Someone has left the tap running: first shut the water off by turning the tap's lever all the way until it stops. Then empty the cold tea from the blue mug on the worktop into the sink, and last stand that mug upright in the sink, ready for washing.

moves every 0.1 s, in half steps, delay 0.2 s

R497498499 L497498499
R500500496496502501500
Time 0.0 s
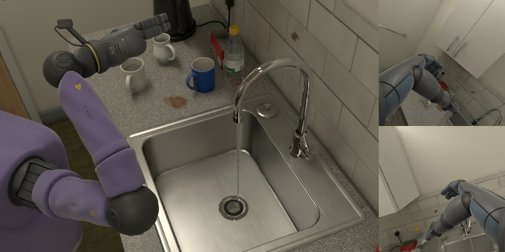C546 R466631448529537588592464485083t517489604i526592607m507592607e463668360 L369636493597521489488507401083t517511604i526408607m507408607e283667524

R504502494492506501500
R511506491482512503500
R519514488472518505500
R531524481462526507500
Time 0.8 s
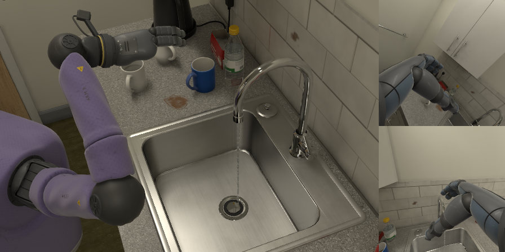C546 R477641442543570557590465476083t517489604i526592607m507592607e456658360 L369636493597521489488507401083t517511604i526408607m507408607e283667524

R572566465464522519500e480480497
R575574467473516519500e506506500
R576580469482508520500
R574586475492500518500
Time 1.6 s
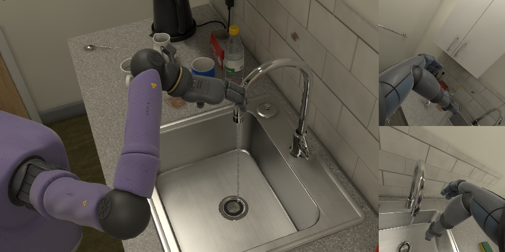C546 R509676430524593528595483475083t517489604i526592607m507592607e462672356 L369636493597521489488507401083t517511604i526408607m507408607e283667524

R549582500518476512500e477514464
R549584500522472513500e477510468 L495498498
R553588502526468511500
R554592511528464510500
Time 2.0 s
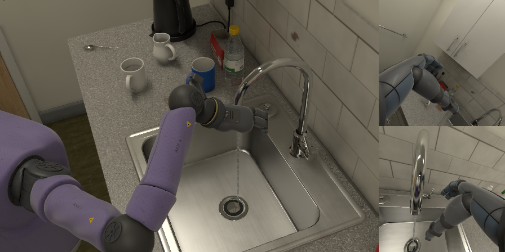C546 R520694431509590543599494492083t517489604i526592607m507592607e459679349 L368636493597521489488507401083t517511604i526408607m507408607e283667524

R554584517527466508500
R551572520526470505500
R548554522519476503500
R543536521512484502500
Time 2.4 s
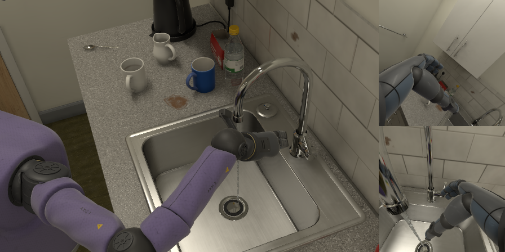C546 R532712435490579560599500517083t517489604i526592607m507592607e463688349 L369636493597521489488507401083t517511604i526408607m507408607e283667524

R538518519507492501500
R534508514
R530500511
R530496511499500498500
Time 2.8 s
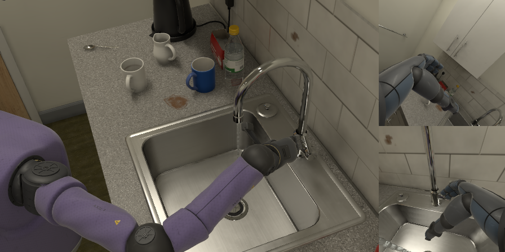C546 R542718439484575564597501524083t517489604i526592607m507592607e469694357 L369636493597521489488507401083t517511604i526408607m507408607e283667524

R530496511
R529498512
R526498511
R521496509
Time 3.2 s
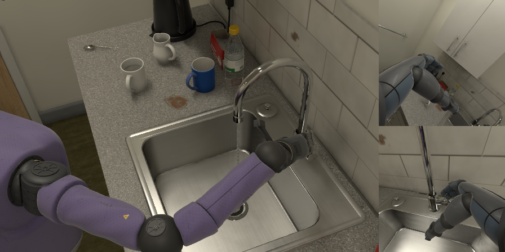C546 R548718442484575564597500524083t517489604i526591607m507591607e473697363 L369636493597521489488507401083t517511604i526408607m507408607e283667524

R515496505
R510496503i500503499
R508498503i500506499
Ri500508498
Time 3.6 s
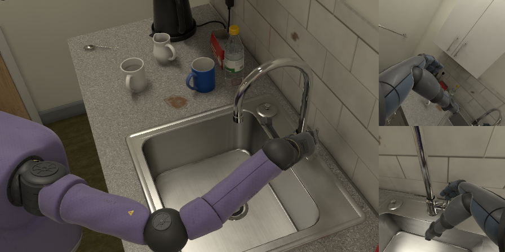C546 R551718442485576564597499524082t517489604i526587608m507587608e475698367 L368636492597521489488507401083t517511604i526408607m507408607e283667524

hold
Ri500510497
Ri500511496
R501498502i500512496
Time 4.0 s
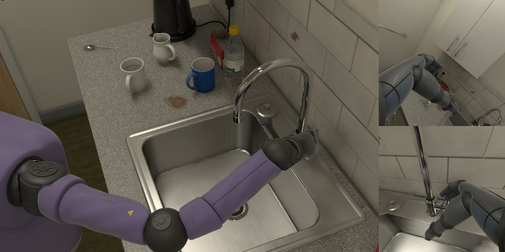C546 R551718443485575564597499523082t517489604i526586608m507586608e475698367 L368636493597521489488507401083t517511604i526408607m507408607e283667524

R493498499i500513496
R478498494497494499500i500513496
R458500487495488493500i500511496
R433504484493482488500i500503499
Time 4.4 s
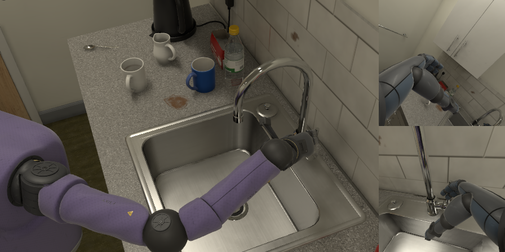C546 R550719443485576563597498525083t517489604i526594606m507594606e474697364 L369636493597521489488507401083t517511604i526408607m507408607e283667524

R413508483491476482500i500498501
R400516493487470477500i500497501
R393522502485466474500i500497501e461486451
R391522514486468471500
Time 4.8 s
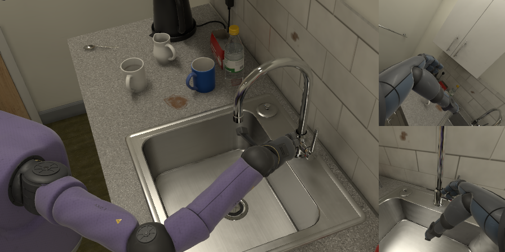C546 R533722440486582555590488541083t517489604i526594606m507594606e466692352 L369636492597521489488507401083t517511604i526408607m507408607e283667524

R391520524486468471500
R395520538486468471500
R401516553486470471500
R406512566485472469500e520504522
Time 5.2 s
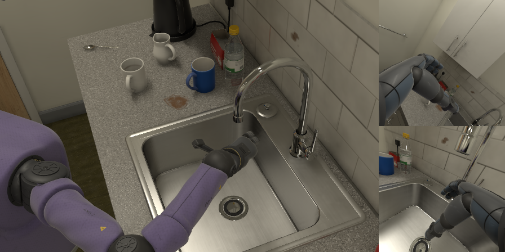C546 R508728446495591542571474565083t517489604i526592607m507592607e460688346 L369636493597521489488507401083t517511604i526408607m507408607e283667524

R412508576485472469500e536522537
R423500587487472468500e551534557
R433496592487474468500
R443494599485476469500
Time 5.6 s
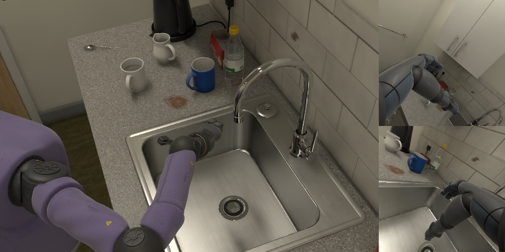C546 R492730461507594533552468579083t517489604i526592607m507592607e466691353 L369636493597521489488507401083t517511604i526408607m507408607e283667524

R449490604485476467500
R457488608485476467500
R462484608485476467500
R469482610485476467500e523542642
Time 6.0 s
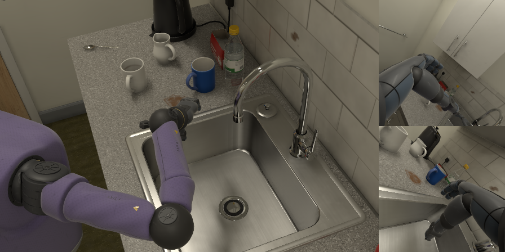C546 R482729483525594525529468590083t517489604i526592607m507592607e479703377 L369636493597521489488507401083t517511604i526408607m507408607e283667524

R476480611484476466500
R482480611481474463500
R488480610480474461500
R498480607480474461500
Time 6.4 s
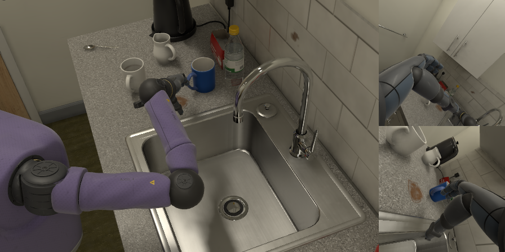C546 R477725507544588519504477597083t517489604i526592607m507592607e481710408 L369636493597521489488507401083t517511604i526408607m507408607e283667524

R504482602481476463500
R509486587483478468500e469478590
R510490567486484476500
R512492545491490482500
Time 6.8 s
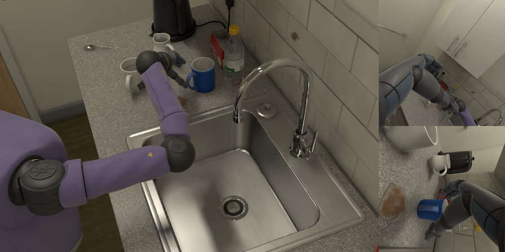C546 R479721530564576516483494598083t517489604i526592607m507592607e476707431 L368636493597521489488507401083t517511604i526408607m507408607e283667524

R509496527496494491500
R505496513
hold
R499498498
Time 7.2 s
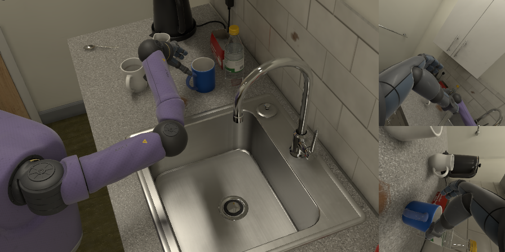C546 R481720537569571516477500597083t517489604i526592607m507592607e472705438 L368636493597521489488507401083t517511604i526408607m507408607e283667524

hold
hold
hold
R497496497
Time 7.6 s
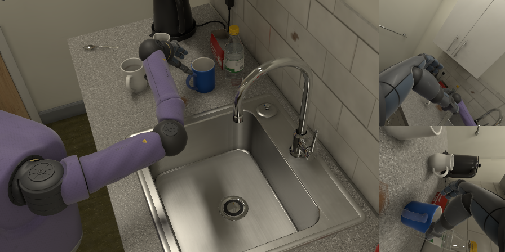C546 R481721537569571516477500597083t517489604i526592607m507592607e472705438 L368636493597521489488507401083t517511604i526408607m507408607e283667524

R496494495
R499494496
hold
hold
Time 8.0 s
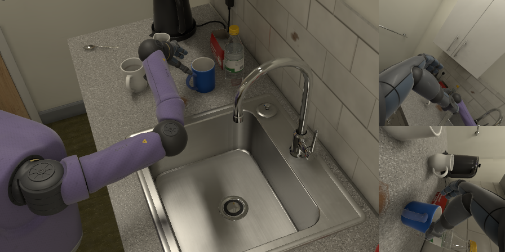C546 R481720537569571516477500597083t517489604i526592607m507592607e472705437 L368636493597521489488507401083t517511604i526408607m507408607e283667524

hold
Rt500499500i500501500m500501500
Rt500494498i500506497m500506497
Rt499488493i500513492m500512493
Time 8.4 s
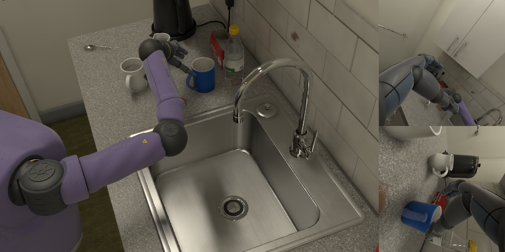C546 R481720537569571516477500597083t517488604i526593606m507593606e472705437 L368636493597521489488507401083t517511604i526408607m507408607e283667524

Rt500483488i500517488m500514490
Rt499486489i500515488m500514489
Rt501491493m500510492
Rt501495496
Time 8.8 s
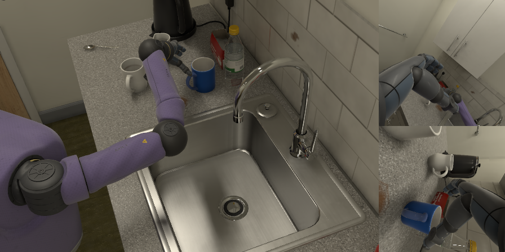C546 R481720537569571516477500597083t517474595i526608597m507608597e472705437 L368636493597521489488507401083t517511604i526408607m507408607e283667524

Rt501498497
Rt500499498
R499498498t500505504i500489508m500489508
R504502499t500511509i500488509m500488509
